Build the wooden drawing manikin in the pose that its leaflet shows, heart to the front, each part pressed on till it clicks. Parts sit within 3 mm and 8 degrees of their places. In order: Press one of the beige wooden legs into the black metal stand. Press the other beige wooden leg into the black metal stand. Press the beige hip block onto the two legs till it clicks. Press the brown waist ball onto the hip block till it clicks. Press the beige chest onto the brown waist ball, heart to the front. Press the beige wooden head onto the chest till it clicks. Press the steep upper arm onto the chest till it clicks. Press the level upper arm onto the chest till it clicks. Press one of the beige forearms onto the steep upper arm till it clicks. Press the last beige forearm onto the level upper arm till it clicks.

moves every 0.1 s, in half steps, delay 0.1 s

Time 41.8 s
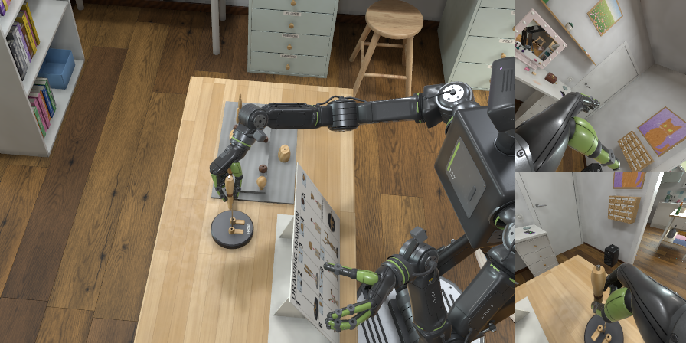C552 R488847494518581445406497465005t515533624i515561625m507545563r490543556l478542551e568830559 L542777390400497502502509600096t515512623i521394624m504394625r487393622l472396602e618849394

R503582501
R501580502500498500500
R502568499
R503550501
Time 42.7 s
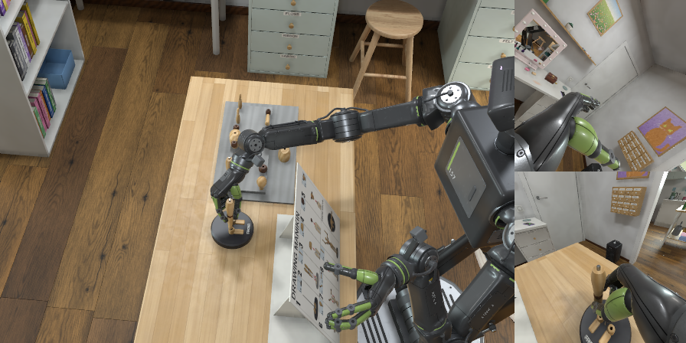C552 R488870494519581445407497463005t515533624i515561625m507545563r490543556l478542551e572838556 L542777390400497502502509600096t515512623i521394624m504394625r487393622l472396602e618849394

R503498501
R504502507501500502500
R509510516499498503500
R510512518499498503500
hold
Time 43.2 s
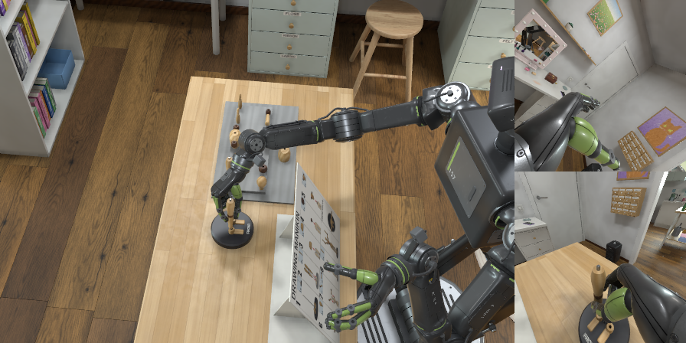C552 R488871496518582445407496463005t515533624i515561625m507545563r490543556l478542551e573839557 L542777390400497502502509600096t515512623i521394624m504394625r487393622l472396602e618849394

hold
hold
hold
R502498499
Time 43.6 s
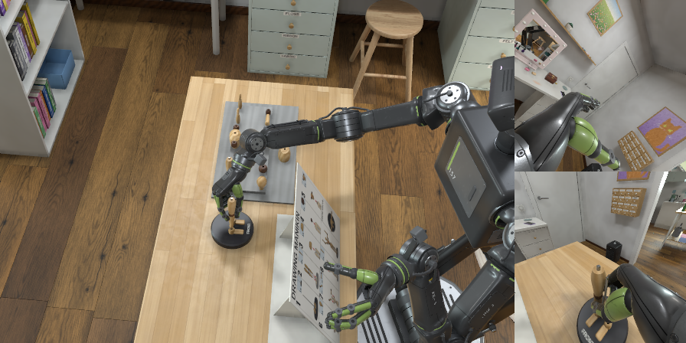C552 R489873497518582445407495462005t515533624i515561625m507545563r490543556l478542551e573840558 L542777390400497502502509600096t515512623i521394624m504394625r487393622l472396602e618849394

R502500499
R502502499
R503502501
R503502501
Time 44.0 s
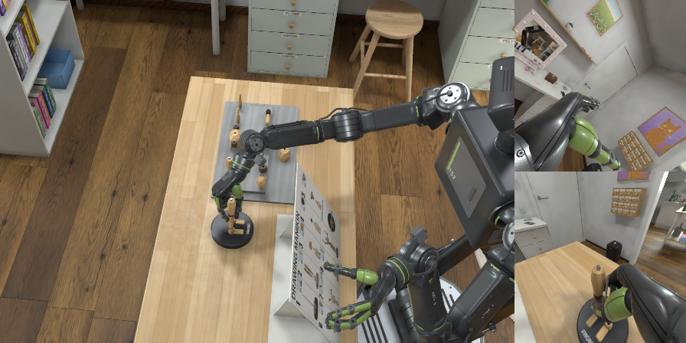C552 R488873497518582445407495462005t515533624i515561625m507545563r490543556l478542551e573840558 L542777390400497502502509600096t515512623i521394624m504394625r487393622l472396602e618849394

R503504501
hold
hold
hold
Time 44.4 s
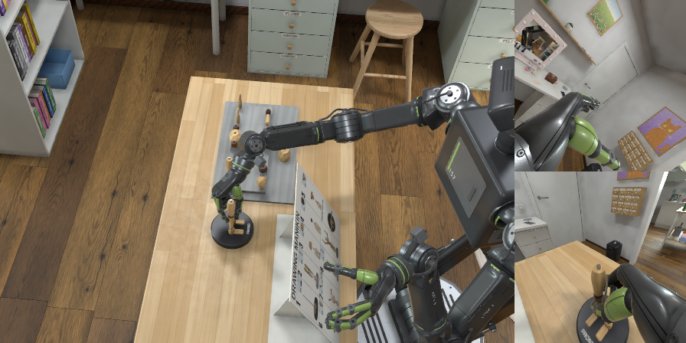C552 R488874497518581445407495462005t515533624i515561625m507545563r490543556l478542551e574840557 L542777390400497502502509600096t515512623i521394624m504394625r487393622l472396602e618849394

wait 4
R503502501
R503506501
R504508501
R504506501
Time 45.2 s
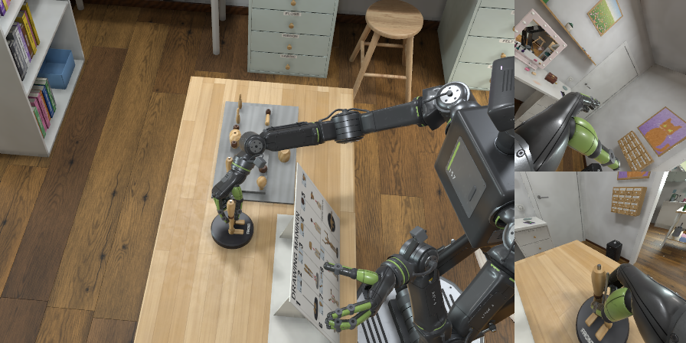C552 R488875497518582445408495462005t515533624i515561625m507545563r490543556l478542551e574840557 L542777390400497502502509600096t515512623i521394624m504394625r487393622l472396602e618849394

R503506501
R503508501
hold
hold
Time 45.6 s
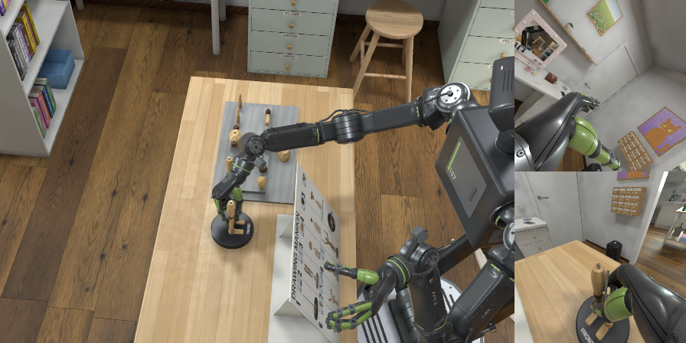C552 R488876497518581445407495462005t516533624i515561625m507545563r490543556l478542551e574841557 L542777390400497502502509600096t515512623i521394624m504394625r487393622l472396602e618849394

hold
Rt500515495i503484494m500500501r500499501l501499501
R504506501t501525490i505475489
Rt502530487i506471486
R504508501
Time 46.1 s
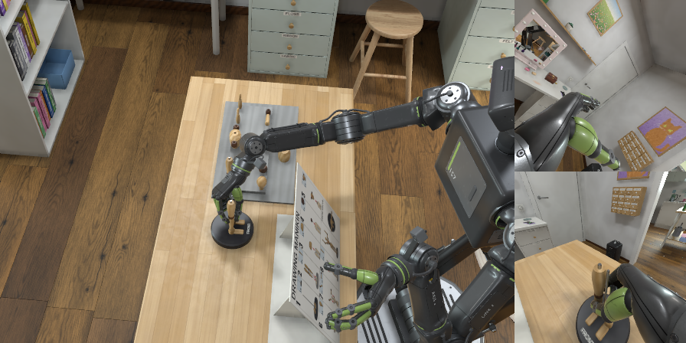C552 R488876497518581445407495462004t516534624i516560625m507545564r490542557l478541552e574841557 L542777390400497502502509600096t515512623i521394624m504394625r487393622l472396602e618849394

R503512501m500500499r500501499l500500499
R503514501
R504516501
R504518501
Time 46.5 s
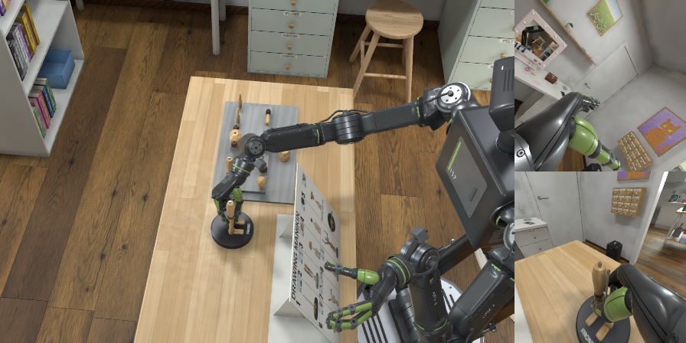C552 R488877497518581444408494462003t517534624i516560625m507545563r490543556l478541551e574841556 L542777390400497502502509600096t515512623i521394624m504394625r487393622l472396602e618849394

R504520501
R505522503
R505524503t500528488
R505526503
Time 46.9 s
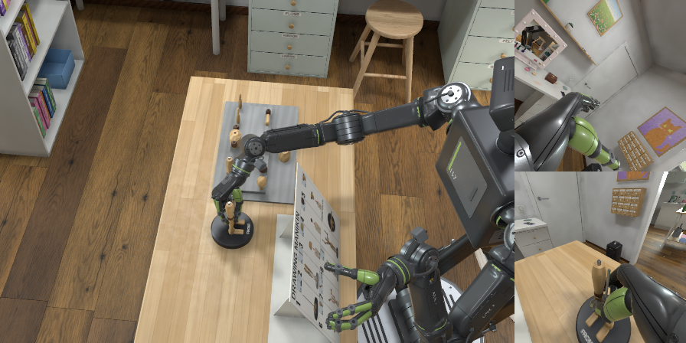C552 R488877497517581444407494462003t518534624i516560625m507545563r490543556l478541551e574841556 L542777390400497502502509600096t515512623i521394624m504394625r487393622l472396602e618849394

R501498502500500500500
R503498503502500499500t501529487
hold
hold
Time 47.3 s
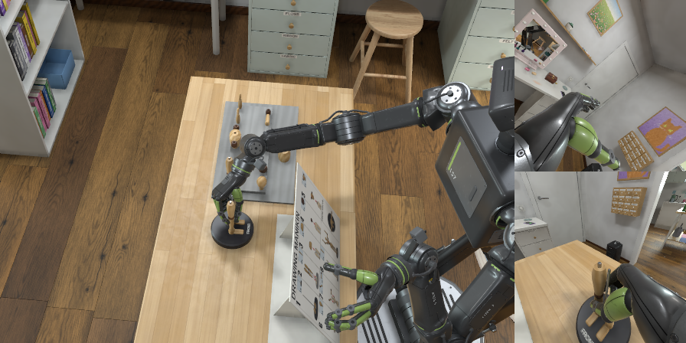C552 R488877497518581444408494462003t518534624i516559625m507545563r490543556l478541551e574841556 L541777390400497502502509600096t515512623i521394624m504394625r487393622l472396602e618849394

hold
hold
R503500503
R503498503
